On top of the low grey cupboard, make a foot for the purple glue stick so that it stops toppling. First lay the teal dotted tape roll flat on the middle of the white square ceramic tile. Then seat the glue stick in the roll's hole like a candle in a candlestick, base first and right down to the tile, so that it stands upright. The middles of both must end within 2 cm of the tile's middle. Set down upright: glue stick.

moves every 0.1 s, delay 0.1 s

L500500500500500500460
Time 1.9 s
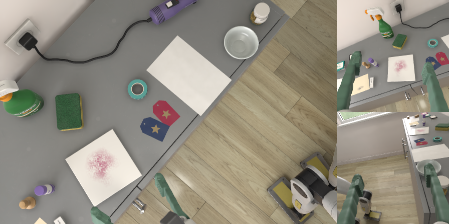C581 R595713347446530422419507558124e710685381 L478681239441560553581542542124e540630126

L500503504501499500460
L501509510502499499460
L502518520503498497460
L502526530505496496500
L503532537506495495500
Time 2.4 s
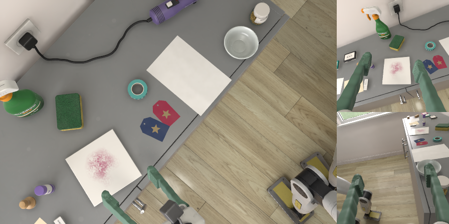C581 R596713347446530422419506559124e710685381 L478686246441560554580537546080e535632129

L504533540507495495500
L504534540507495495500
L504535540507495495500
L504535540507495495500
L504535541507495495500
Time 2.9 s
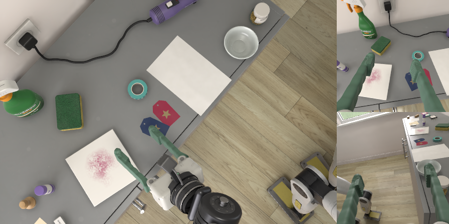C581 R596713347446530422419507559124e710685381 L480706268442559556579522558074e511651149

L504535541507495495500
L504534540507495495500
L503535539506495496500e493538532
L501536538506496496500e499536526
L499535535506497496500e503534519
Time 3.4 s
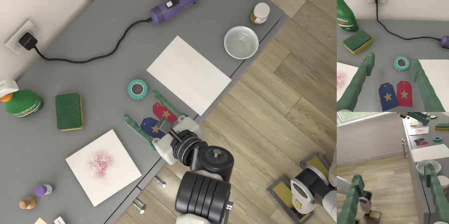C581 R595713347446530422419506559124e710685381 L482725291442557558574507567074e502677170

L497534529505497497500e505530514
L495527521503498499500
L494519513
L495511506
L497504502501501500500
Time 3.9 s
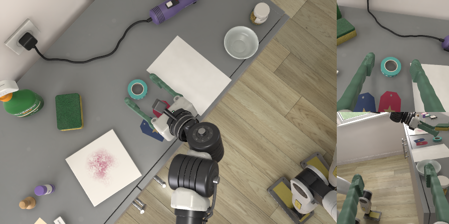C581 R595713347446530422419507559124e710685381 L480741303442556558571501570074e504692179

hold
hold
hold
hold
L498505502
L496511505
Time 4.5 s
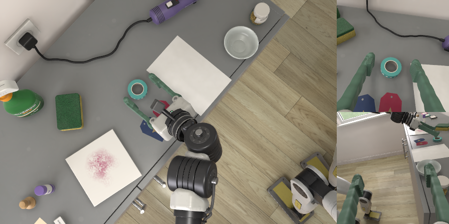C581 R596713347446530422419507559124e710685381 L479742303442556559572500570074e504692179

L494516507
L493518507
L493516505
L495511504
L498506502
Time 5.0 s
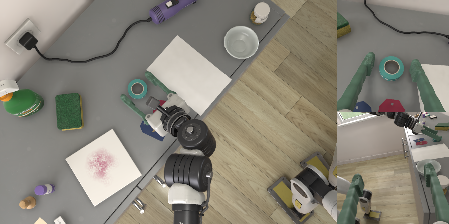C581 R595713347446530422419507558124e710685381 L476750306442556559572500570074e506696181

R500500500
hold
L500500500501500500472
hold
hold
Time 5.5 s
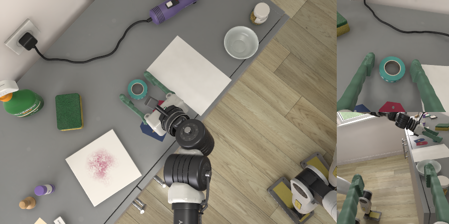C581 R595713347446530422419507559124e710685381 L475751307442556560572500570074e506697181

hold
hold
hold
hold
hold
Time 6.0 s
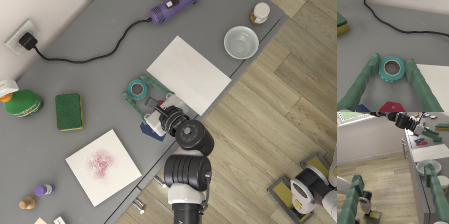C581 R595713347446530422419507558124e710685381 L475751307442555560572500570053e506697181

L500500500500500500490
hold
hold
hold
hold
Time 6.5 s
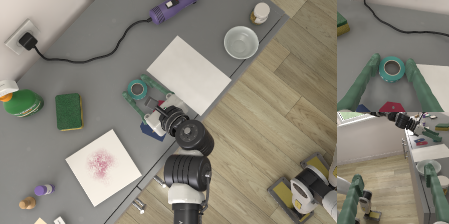C581 R595713347446530422419507558124e710685381 L475751307442555560572500570052e506697181

L500491499
L498482496500499500500
L493475484499497500500
L488474471499495500500
L483481459500493500500
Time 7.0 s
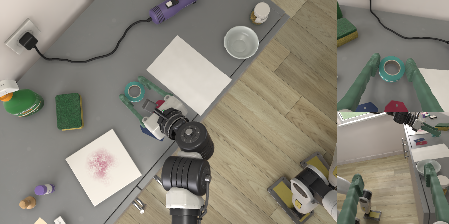C581 R595713347446530421419507558124e710685381 L473743302440555558570500572052e505693179

L479490452500492500500
L478496450500492500500
L478500449500491500500
L478502449500491500500
L478503450500492500500
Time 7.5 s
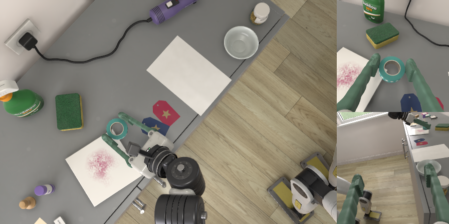C581 R595713347446530422419507558124e710685381 L462739275432555548558500582052e506676162

L480507453499492500500
L482511458499492500500
L488515472500495500500
L494516486500498500500
L498510495
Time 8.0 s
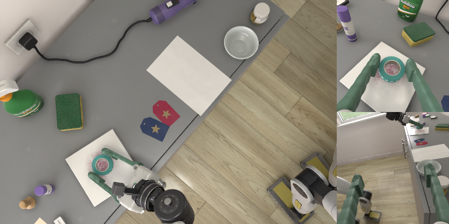C581 R596713347446530422419507559124e710685381 L453744254427556540548500588052e509662152

hold
hold
L500499500
L500500500
L500503500
L499507500
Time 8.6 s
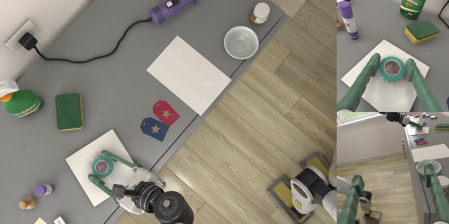C581 R595713347446530422419507558124e710685381 L453746253427556539547500588052e509662152

L499508500
L500508500500500500518
L500505500
hold
hold
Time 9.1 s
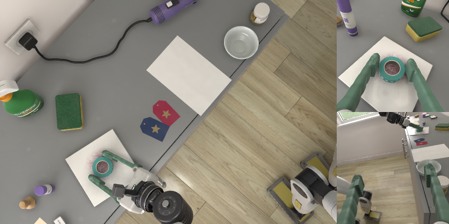C581 R595713347446530422419507559124e710685381 L453749253427556539547500588060e509665153

hold
hold
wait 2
L499492499500499500500
L497483498500498500500
L490477492500493500500
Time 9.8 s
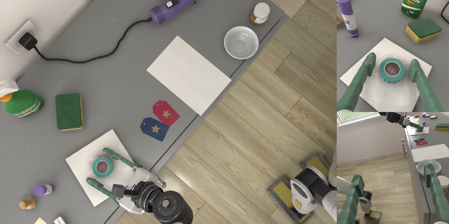C581 R595713347446530422419507558124e710685381 L452747253426556539546500589070e509664153

L481474485500488500500
L474478480500484500500
L471485478500482501500
L473490479500482501500
L475493480500483501500
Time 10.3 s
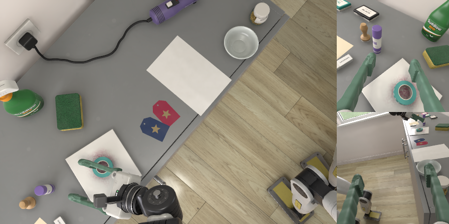C581 R595713347446530422419507559124e710685381 L440736244418555519522499598070e508662154

L481495484499487500500
L487498490499491500500
L493500495
hold
hold
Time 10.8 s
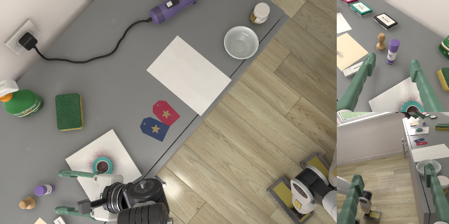C581 R595713347446530422419507559124e710685381 L433734238416554505505500600070e506670159

L501500500
hold
L500500500
L499501500
L494504500
L487508501
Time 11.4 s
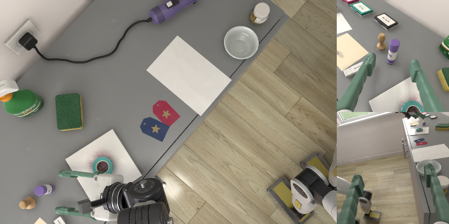C581 R595713347446530422419507559124e710685381 L433734238416554504505500600070e506670159

L481512502e499502503
L478515501
L480513501
L484511501
L487509501
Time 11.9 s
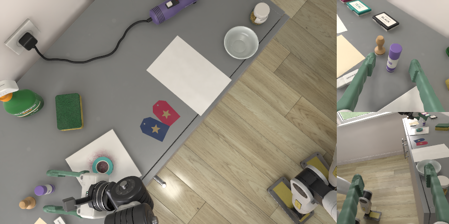C581 R595713347446530422419507559124e710685381 L423740238416554504505500600070e505672161

L489507501
L493504501
hold
hold
L501500500500500500460
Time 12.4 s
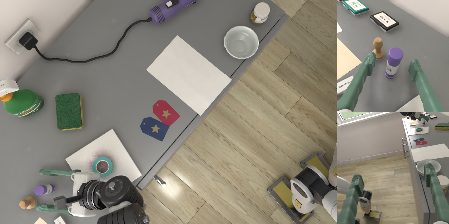C581 R595713347446530422419507559124e710685381 L418743238416554504505500600070e505675162

L500500500500500500460
L500500500500500500460
L500500500500500500460
L500500500500500500470
hold
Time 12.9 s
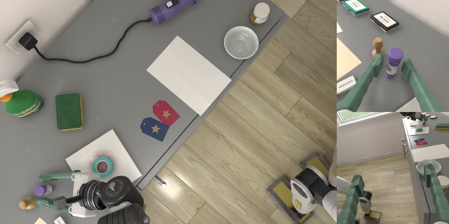C581 R595713347446530422419507559124e710685381 L418743238416554504505500600032e505675162

hold
hold
L500500500500500500491
hold
hold
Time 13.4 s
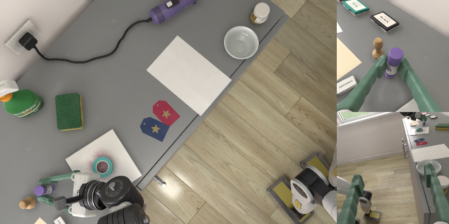C581 R595713347446530422419507558124e710685381 L418743238416554504505500600022e505675162

L501493500
L502484501500501500500
L508474504500503500500
L518469507500506500500
L530474512500511500500
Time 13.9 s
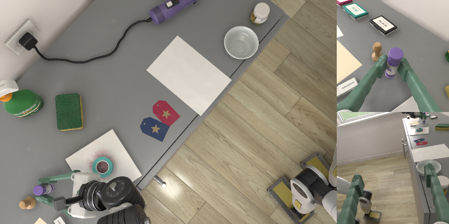C581 R595713347446530422419507558124e710685381 L420737239416554506507500600022e505671161

L540484516500514499500
L545493519500516499500
L546500520500517500500
L544507518500516500500
L539511516500515499500
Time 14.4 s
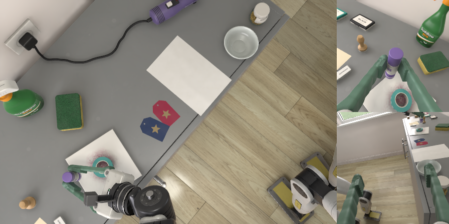C581 R595713347446530421419507558124e710685381 L441729248420554527533500595022e509658152

L525513511500510499500
L511513505501505500500
L504509502
L501504500
hold
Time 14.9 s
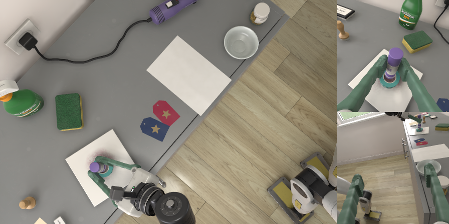C581 R595713347446530422419507558124e710685381 L453735253426554539547500588022e510655151

hold
L500504501
L501509501
L501511500
L500510500
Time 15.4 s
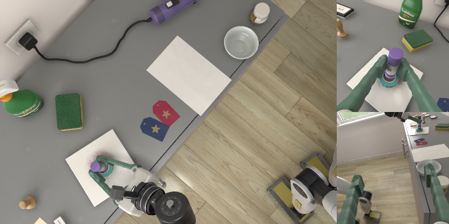C581 R595713347446530422419507559124e710685381 L453737253426554539547500588022e510657151

L500510500
L500509500
L500505500
hold
hold
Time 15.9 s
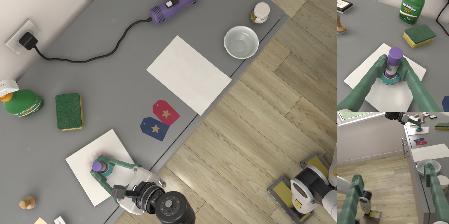C581 R595713347446530422419507559124e710685381 L453742253426554539547500588022e509660152

L500501500500500500540
L500501500500500500540
L500501500500500500540
L500500500500500500540
hold
hold
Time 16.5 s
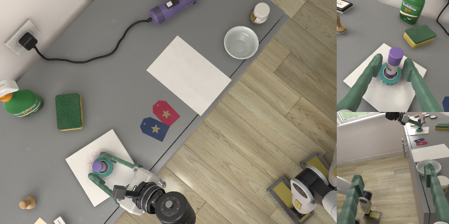C581 R595713347446530422419507559124e710685381 L453742253426554539547500588051e509660152

hold
hold
L501499499
L505495497
L511489494
L520480489
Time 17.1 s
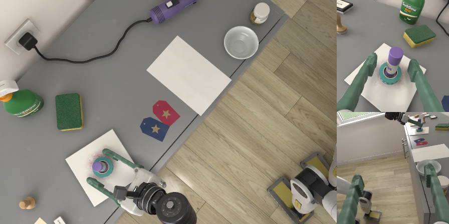C581 R595713347446530422419507558124e710685381 L454741253426554539547500588065e510659151

L527473485
L529471485e512465487
L528472485
L521478488
L514486492
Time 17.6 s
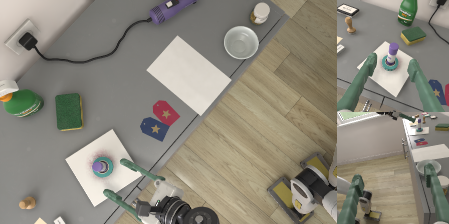C581 R596713347446530422419507558124e710685381 L468727245426554539547500588065e515642146

L507493497
hold
hold
hold
hold
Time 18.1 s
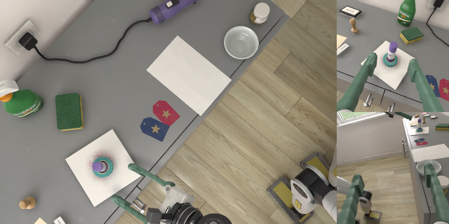C581 R595713347446530422419507558124e710685381 L472723243426554539547500588065e517637145

L500500500
hold
hold
hold
hold
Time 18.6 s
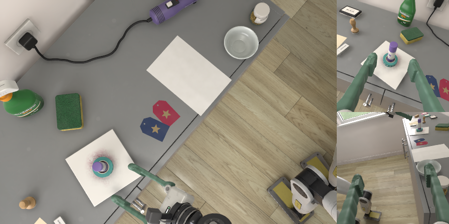C581 R595713347446530422419507558124e710685381 L472723243426554539547500588065e517637145

done
